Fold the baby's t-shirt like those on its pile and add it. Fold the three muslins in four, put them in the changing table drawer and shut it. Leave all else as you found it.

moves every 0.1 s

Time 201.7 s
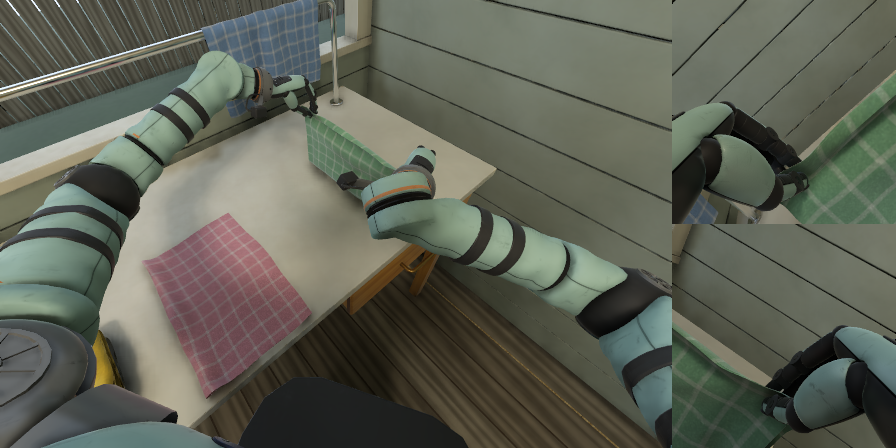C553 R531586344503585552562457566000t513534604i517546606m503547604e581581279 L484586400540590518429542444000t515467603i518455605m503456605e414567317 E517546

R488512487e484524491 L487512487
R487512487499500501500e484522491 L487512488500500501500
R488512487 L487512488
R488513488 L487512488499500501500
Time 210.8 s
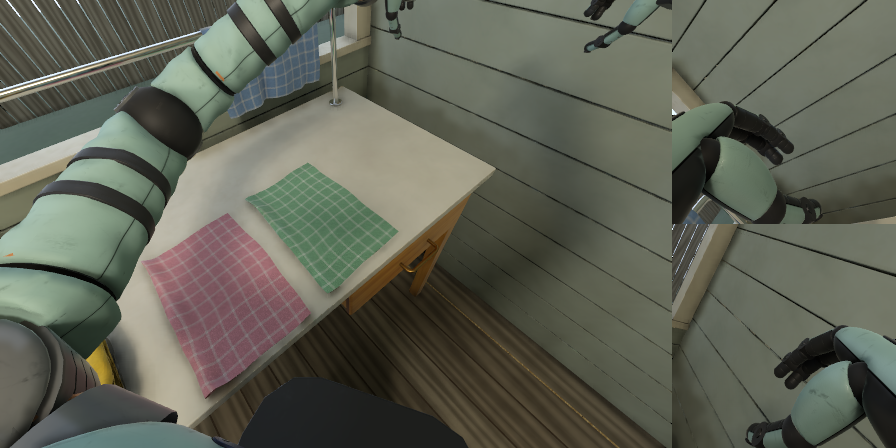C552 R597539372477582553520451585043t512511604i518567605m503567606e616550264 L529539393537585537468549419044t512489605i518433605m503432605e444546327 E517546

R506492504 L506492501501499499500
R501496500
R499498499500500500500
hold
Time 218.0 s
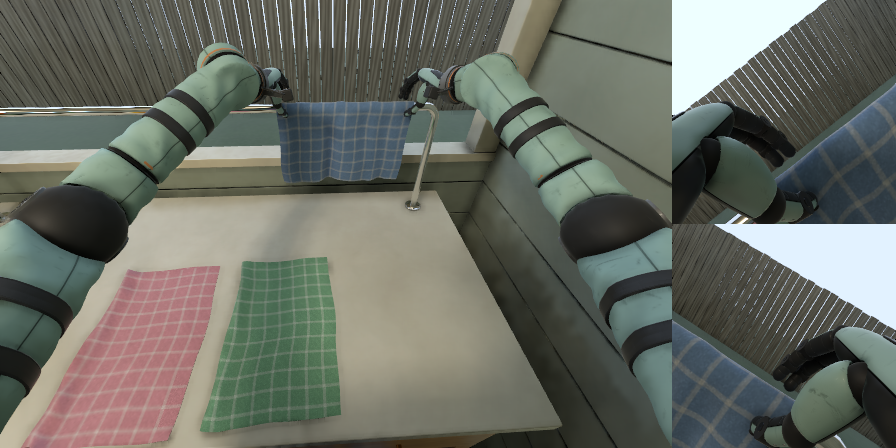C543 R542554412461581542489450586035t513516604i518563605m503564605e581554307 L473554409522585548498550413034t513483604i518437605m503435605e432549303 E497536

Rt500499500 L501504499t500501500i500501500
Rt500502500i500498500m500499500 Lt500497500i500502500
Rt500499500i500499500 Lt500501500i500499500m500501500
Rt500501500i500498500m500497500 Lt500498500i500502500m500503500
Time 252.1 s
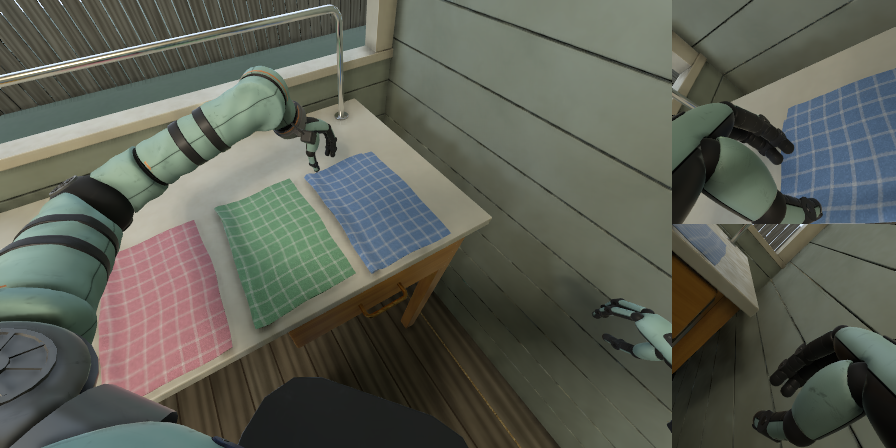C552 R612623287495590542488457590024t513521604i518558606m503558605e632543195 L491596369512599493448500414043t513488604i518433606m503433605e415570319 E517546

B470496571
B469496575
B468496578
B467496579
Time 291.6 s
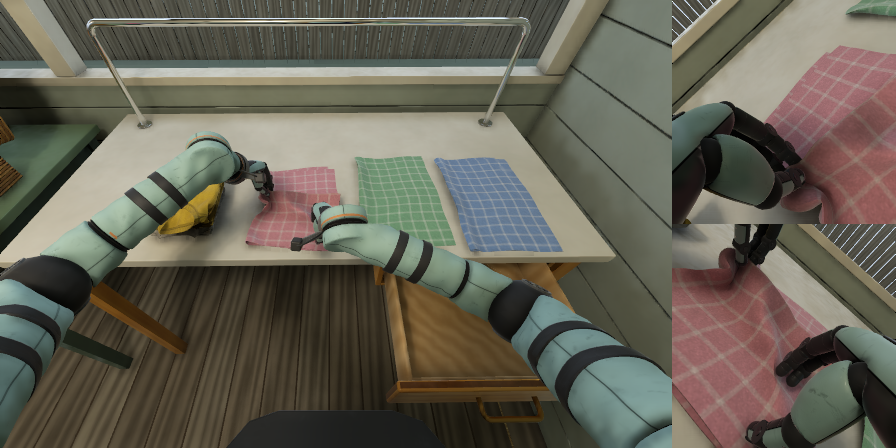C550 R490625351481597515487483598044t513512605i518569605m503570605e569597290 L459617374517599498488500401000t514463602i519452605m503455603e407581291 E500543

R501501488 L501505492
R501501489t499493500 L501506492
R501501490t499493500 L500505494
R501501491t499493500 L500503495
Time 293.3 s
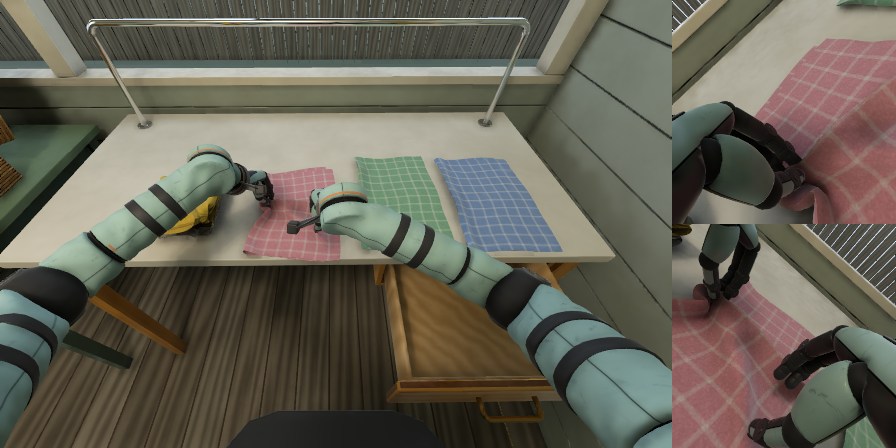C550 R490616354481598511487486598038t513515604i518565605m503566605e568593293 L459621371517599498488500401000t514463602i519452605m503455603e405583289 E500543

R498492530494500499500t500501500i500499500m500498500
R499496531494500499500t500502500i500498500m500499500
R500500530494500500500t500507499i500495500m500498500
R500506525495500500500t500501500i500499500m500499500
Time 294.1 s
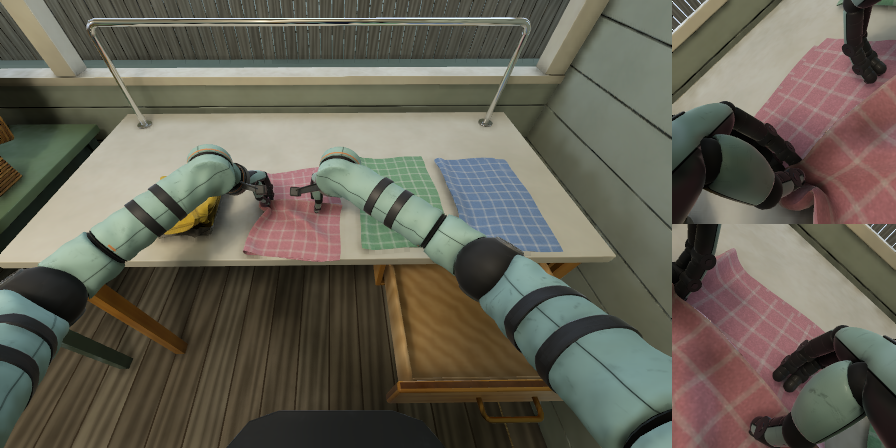C550 R489623372482598498487500599034t513516604i518563605m503563605e556583300 L459621371517599498488500401000t514463602i519452605m503455603e405583288 E500543

R502513499
R501506499
R501502498
Rm500501501
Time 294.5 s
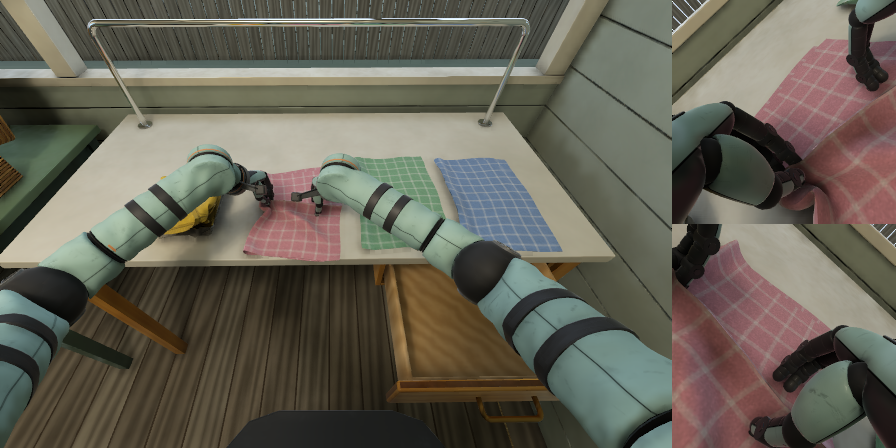C550 R489626373482598499487499599034t513516604i518563605m503563604e555584299 L459621371517599498488500401000t514463602i519452605m503455603e405583289 E500543

hold
Rt500502500i500498500m500499501
Rt500504500m500500501
Rt501512498i500493499m500497500
Rt501519495i500488497m500494499
Rt501518495i500488497m500493499
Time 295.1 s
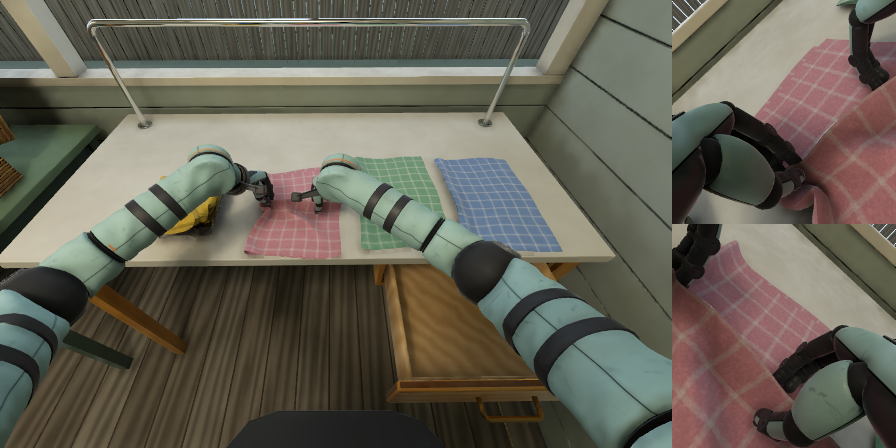C550 R489626373482598499487499599019t514526603i518556604m504561604e555584299 L459621371517599498488500401000t514463602i519452605m503455603e405583289 E500543

Rt501513496i500492498m500493499
Ri500495499m500495500
Rt500505499i499495499m500496500
Rt500505499m500496500
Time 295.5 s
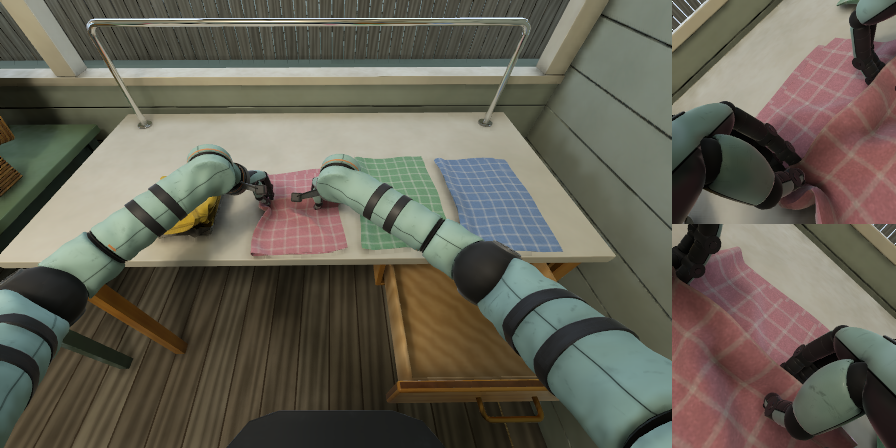C550 R489626372482598499487499599004t514535600i518550603m504555603e555584299 L459621371517599498488500401000t514463602i519452605m503455603e405583289 E500543

Rt500507498i500494499m500496500
Ri500493499m500495500
Rt500508497i500493498
Rt500509497i500492497m500495499
hold
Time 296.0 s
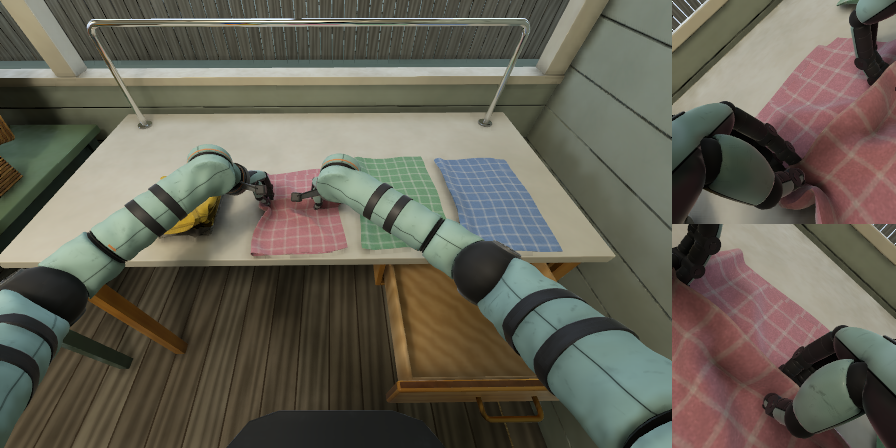C550 R489626372482598499487499599001t514536601i518548604m504551603e555584299 L459621371517599498488500401000t514463602i519452605m503455603e405583289 E500543

Rt500510496i499492497
R501501499m500496499
Rt500510496i499491497
hold
Rm500496499
Rt501511496
hold
Ri500491497
Rm500496499
Rt501512495i500490496
hold
Rm501496498
R501498499 L501498500
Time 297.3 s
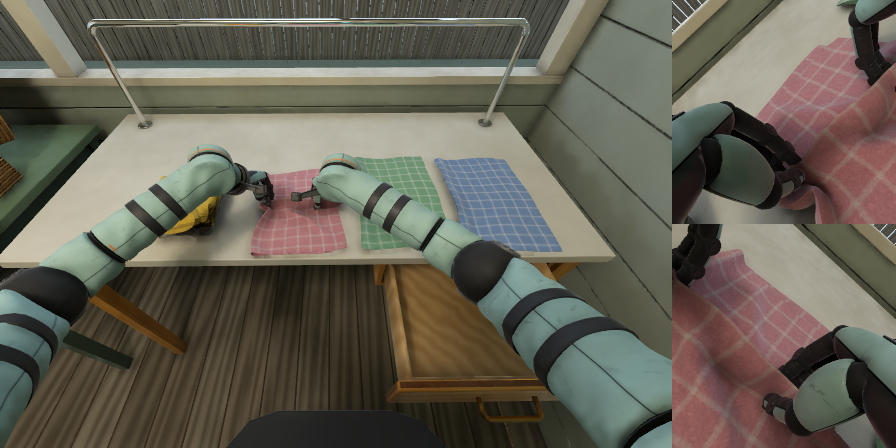C550 R489626373482598499487499599000t514535602i517548604m503549604e555584299 L459621371517599498488500401000t514463602i519452605m503455603e405583289 E500543

R501494498 L501497500
R501488498 L500495500
R501484498 L500493499
R501481498e502491505 L501491498
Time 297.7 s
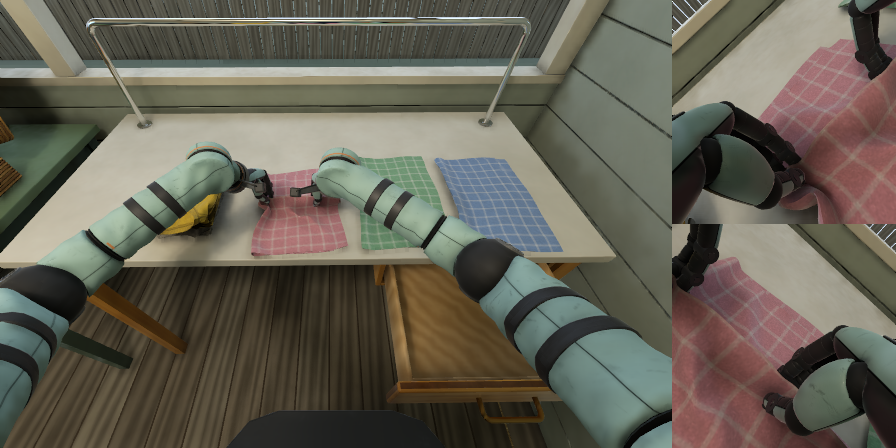C550 R489623372482598498487499599000t514536602i517548604m504549604e556583299 L459620371517599498488500401000t514463602i519452605m503455603e405583289 E500543

R501479498 L501489498
R501479498 L501487499
R501480498 L500484500
R501480498 L500481500
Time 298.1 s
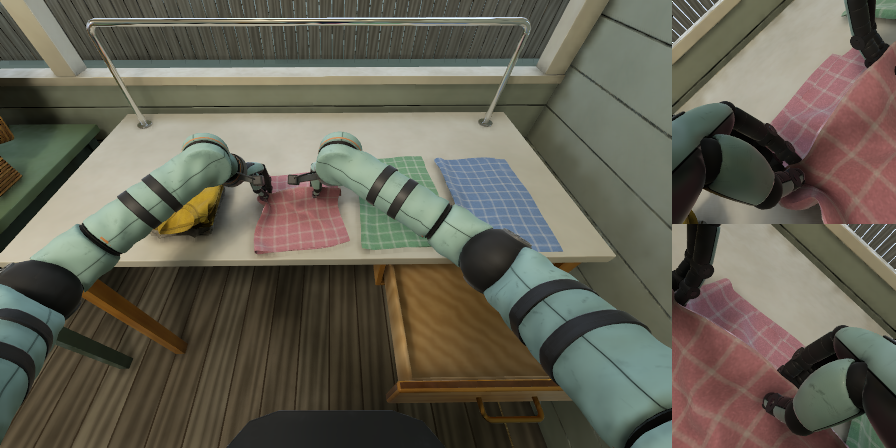C550 R489614372482598498487499599000t514536602i517548604m504549604e557580301 L459614371517599498488500401000t514463602i519452605m503455603e404580290 E500543

R501480498 L501479499
R501481498 L501479499
R501483499 L500479499
R501486499 L501481499
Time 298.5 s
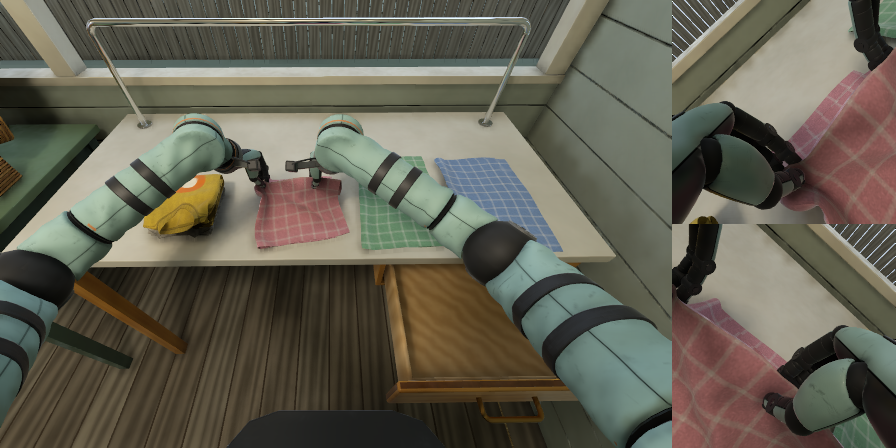C550 R489606372482598498487499599000t514536602i517548604m504549604e557577303 L459606371517599498488500401000t514463602i519452605m503455603e403576291 E500543

R501489498 L501485499
L501491499
R501497499
hold
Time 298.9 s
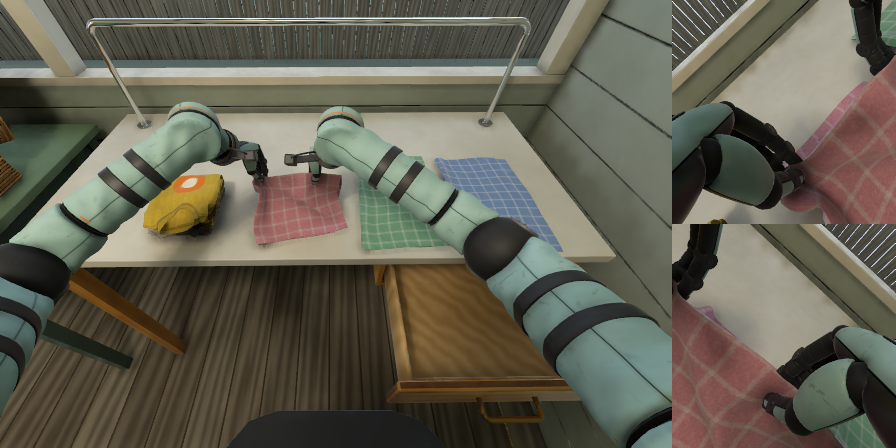C550 R489604372482598498487499599000t514536602i517548604m504549604e557576303 L459602371517599498488500401000t514463602i519452605m503455603e403575292 E500543

hold
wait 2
R501496498 L501494498
R501493498 L501488498
R501489498 L501483498
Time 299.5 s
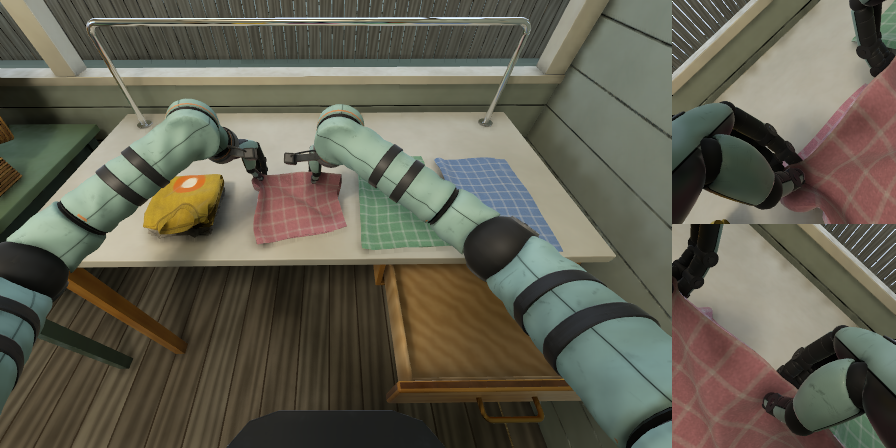C550 R489603371482598498487499599000t514536602i517548604m504549604e558575303 L459600371517599498488500401000t514463602i519452605m503455603e403574292 E500543

R501486498 L501480498
R501483497 L501477497
R502481496 L501476496
R502481495 L501476496
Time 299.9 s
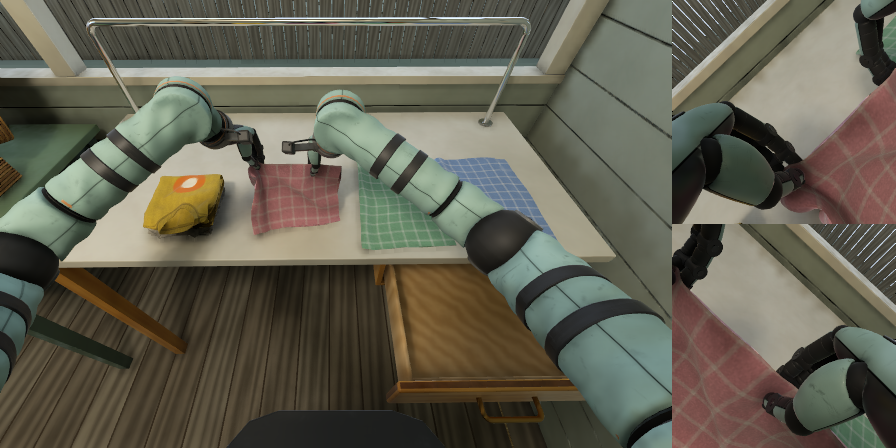C550 R489596371482598498487499599000t514536602i517548604m504549604e558573304 L459591371517599498488500401000t514463602i519452605m503455603e402569293 E500543

R502480494 L501477495
R502480492 L502478492
R503481491 L503480490
R503484492 L502484491
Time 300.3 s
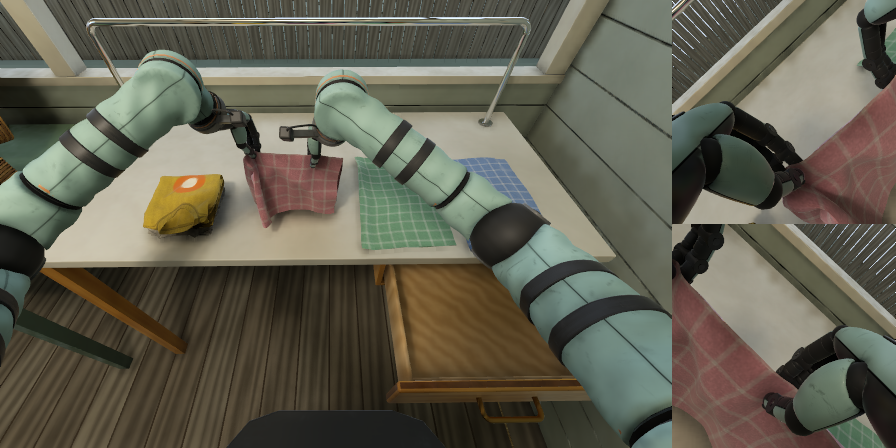C550 R490590368482598498487499599000t514536602i517548604m504549604e559570305 L459584368517599498488500401000t514463602i519452605m503455603e401564294 E500543

R502488493 L502488493
R501493495 L502493496
hold
hold
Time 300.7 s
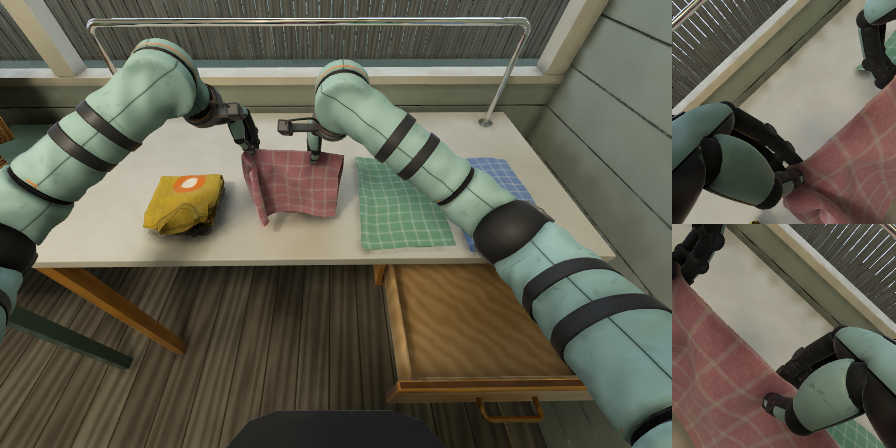C550 R490586366482598498487499599000t514536602i517548604m504549604e559570305 L460580366517599498488500401000t514463602i519452605m503455603e400563294 E500543

hold
hold
hold
hold
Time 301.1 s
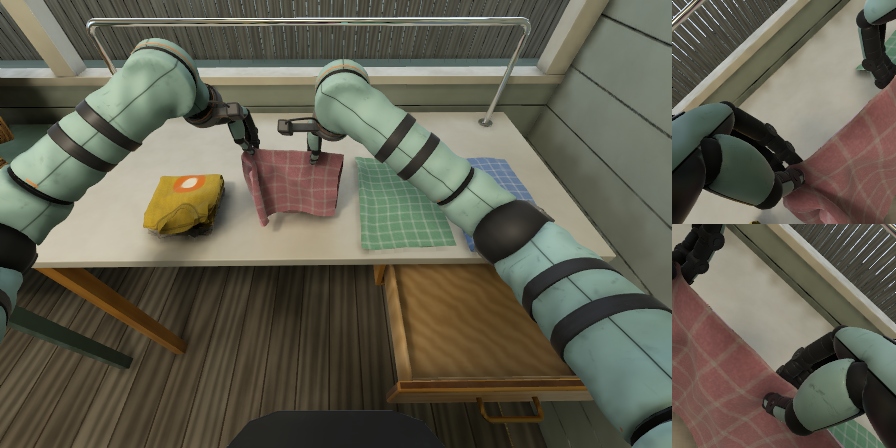C550 R490586366482598498487499599000t514536602i517548604m504549604e559570305 L460580366517599498488500401000t514463602i519452605m503455603e400563294 E500543

hold
hold
hold
hold
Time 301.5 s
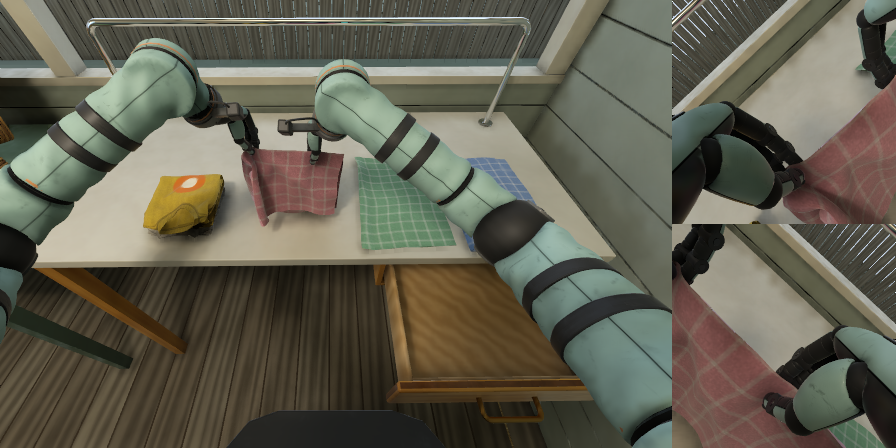C550 R490586366482598498487499599000t514536602i517548604m504549604e559570305 L460580366517599498488500401000t514463602i519452605m503455603e400563294 E500543

hold
hold
hold
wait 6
B500499500
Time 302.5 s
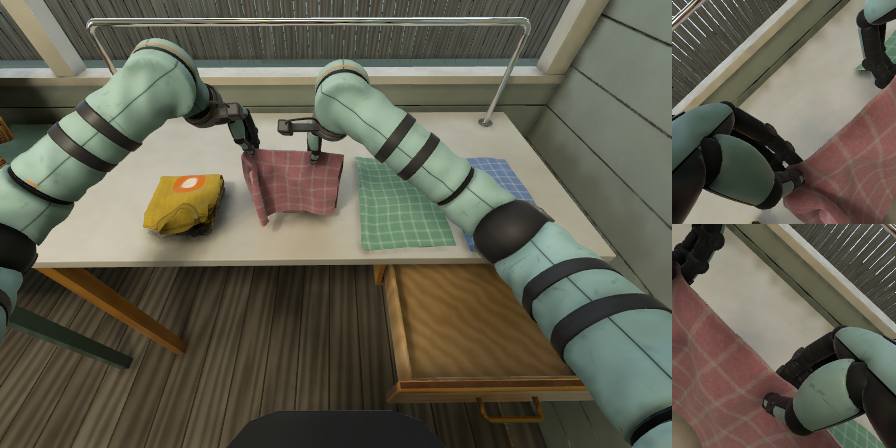C550 R490586366482598498487499599000t514536602i517548604m504549604e559570305 L460580366517599498488500401000t514463602i519452605m503455603e400563294 E500543

B499492500
B498481500
B497469501
B496458501
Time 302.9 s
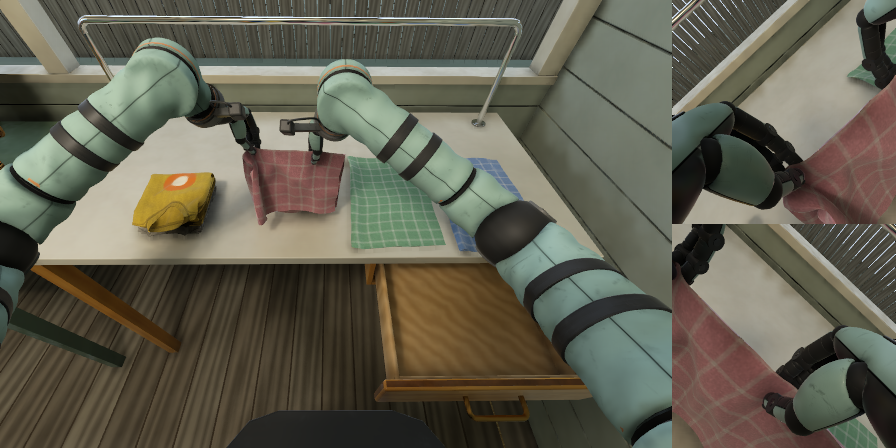C550 R491586366483599498487499599000t514536602i517548604m504549604e562570305 L461580366518598498488500401000t514463602i519452605m503455603e403562294 E500543

B495448501
B494442500
B494439500
B494438501
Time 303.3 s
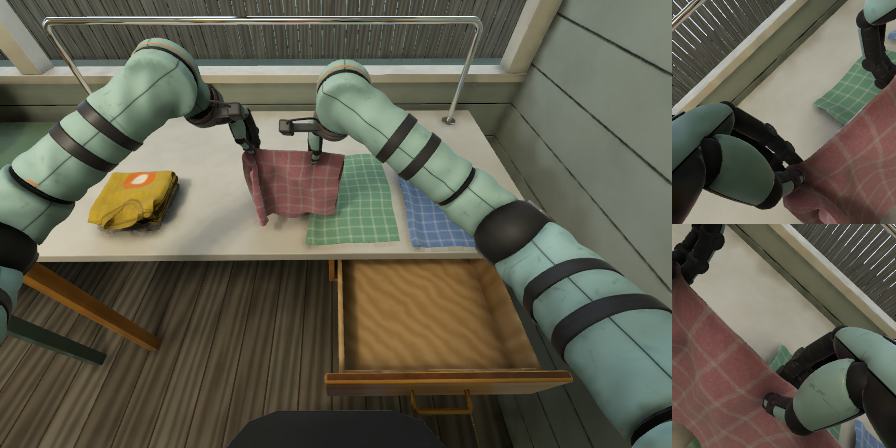C550 R490586366482598498487499599000t514536602i517548604m504549604e556570306 L460580366517599498488500401000t514463602i519452605m503455603e397563295 E500543

B494441501
B495446501
B496453500
B496463500
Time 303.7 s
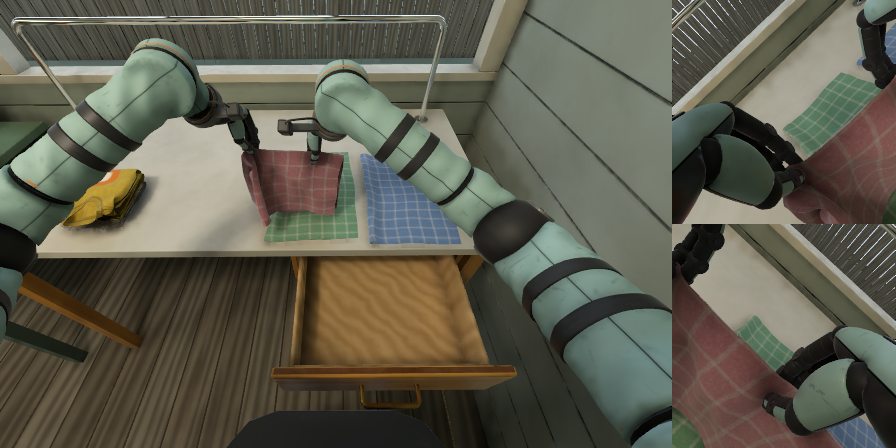C550 R489586367482598498487499599000t514536602i517548604m504549604e556570306 L459580366517599498488500401000t514463602i519452605m503455603e397563294 E500543

B497474500
B499487500
hold
hold
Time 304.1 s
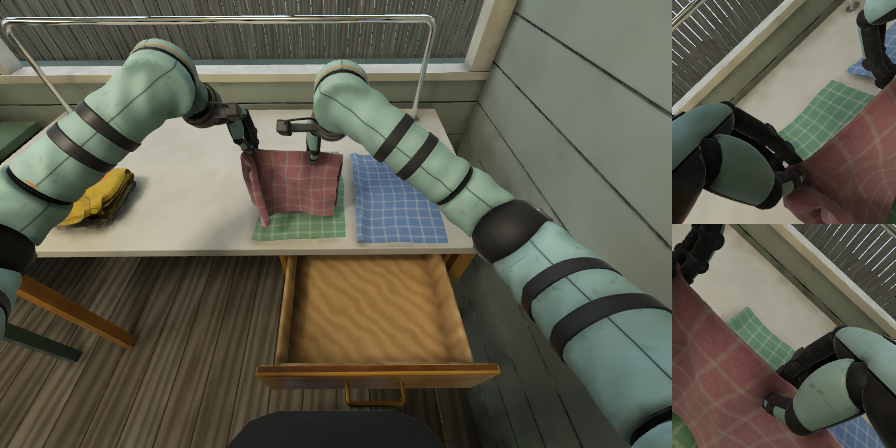C550 R489586367482598498487499599000t514536602i517548604m504549604e557570306 L459580367517599498488500401000t514463602i519452605m503455603e398563294 E500543

hold
hold
hold
hold
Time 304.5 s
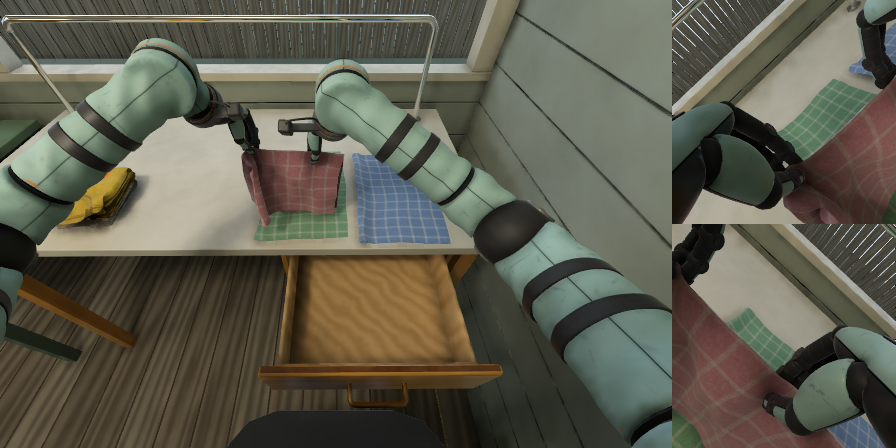C550 R490586366482598498487499599000t514536602i517548604m504549604e559570305 L460580366517599498488500401000t514463602i519452605m503455603e400563294 E500543

hold
hold
hold
hold
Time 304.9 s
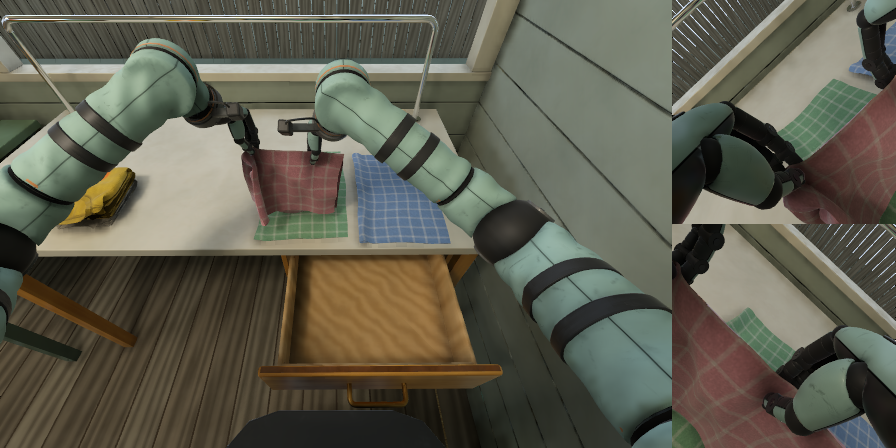C550 R490586366483598498487499599000t514536602i517548604m504549604e560570305 L460580366517599498488500401000t514463602i519452605m503455603e400563294 E500543

hold
hold
hold
hold
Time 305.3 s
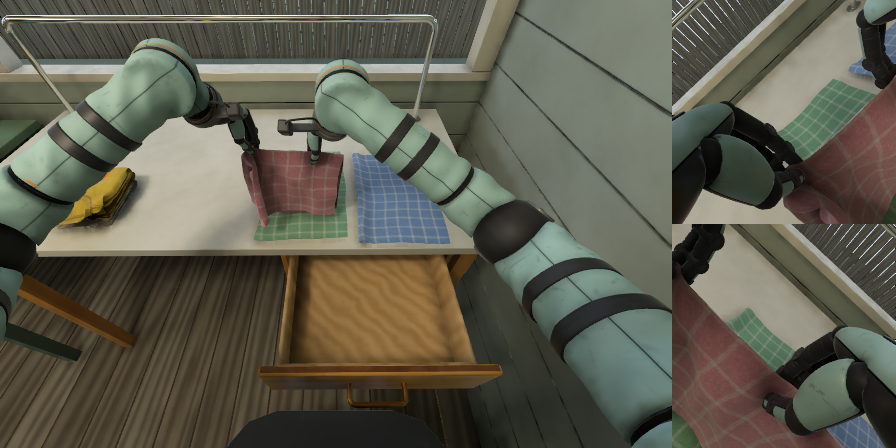C550 R490586366482598498487499599000t514536602i517548604m504549604e559570305 L460580366517599498488500401000t514463602i519452605m503455603e400563294 E500543

hold
hold
hold
hold
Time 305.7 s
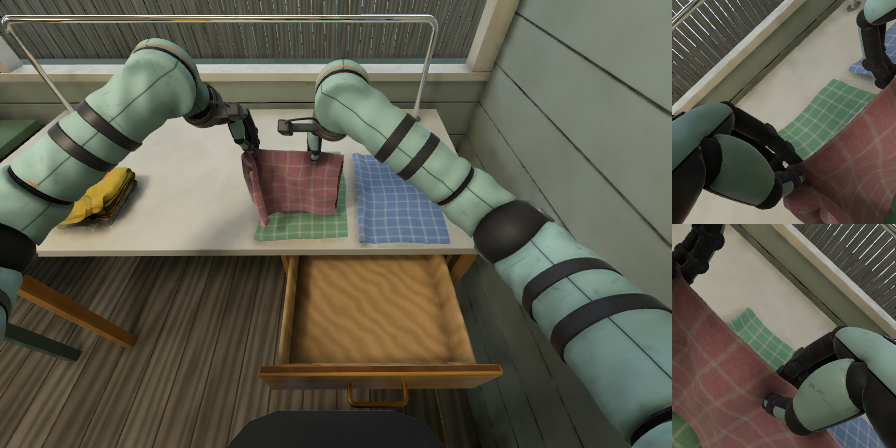C550 R490586366482598498487499599000t514536602i517548604m504549604e559570305 L460580366517599498488500401000t514463602i519452605m503455603e400563294 E500543

hold
hold
hold
hold
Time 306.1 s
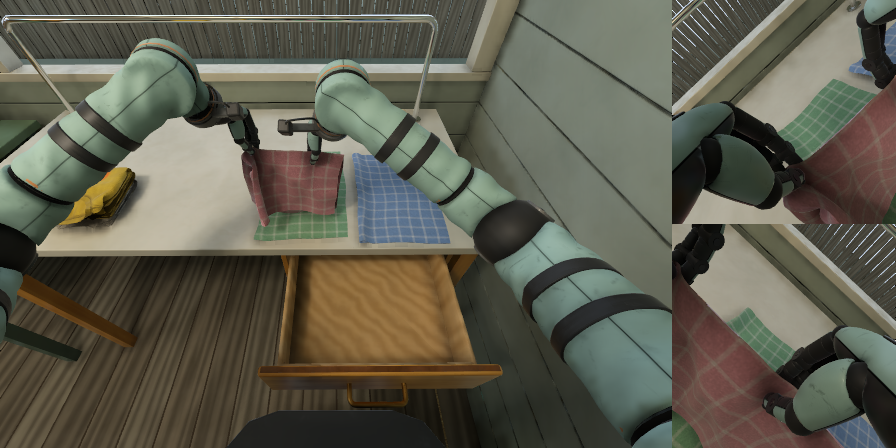C550 R490586366482598498487499599000t514536602i517548604m504549604e559570305 L460580366517599498488500401000t514463602i519452605m503455603e400563294 E500543

hold
hold
hold
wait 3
R505498494 L505498494
